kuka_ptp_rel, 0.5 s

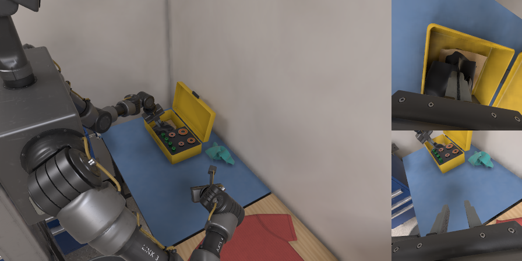R joints 26 35 -40 102 -55 -17 43, 486 -116 203, 26 70 -67, 94 -35 0, 33. L joints 23 10 28 58 -13 -63 74, 585 480 53, 36 4 -93, 93 0 36, 2. Torso joints 931. Base. Camera 88 -672 1072, 41 64 -65, 85 -52 3

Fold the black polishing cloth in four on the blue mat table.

L: PTP_REL {A1 -0.15, A2 -0.66, A3 0.54, A4 3.61, A5 -0.40, A6 -3.00, A7 0.48}
L: GRIP(5.1)
